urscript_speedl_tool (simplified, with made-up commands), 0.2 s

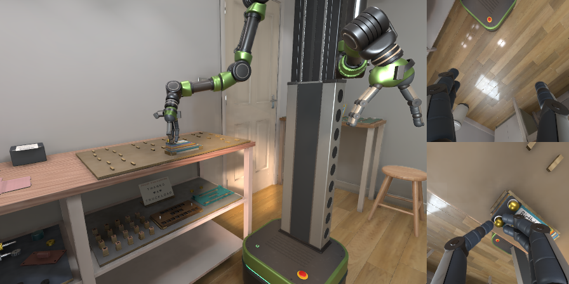R -196 209 990, 0 100 0, 11 0 99, 15, tips 0 -16 146, 12 16 147, -12 16 147. L 440 82 557, 0 100 0, 97 0 -25, 126, tips 0 75 145, 12 -74 147, -12 -74 147. Base. Camera 295, -1 22 98, 100 3 0

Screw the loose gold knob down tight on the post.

right: speedl(in_tool([0.000, 0.000, 0.000, 0.00, 0.00, 0.00]), a=5)
right: rq_move(239)
right: set_thumb([0.000, 0.024, 0.001])
right: set_index([0.000, -0.020, -0.001])
right: set_middle([0.000, -0.025, -0.002])
left: speedl(in_tool([0.000, 0.000, 0.000, 0.00, 0.00, 0.00]), a=5)
left: rq_move(0)
left: set_thumb([0.000, 0.000, 0.000])
left: set_index([0.000, 0.000, 0.000])
left: set_middle([0.000, 0.000, 0.000])
set_base([0.000, 0.000, 0.00])
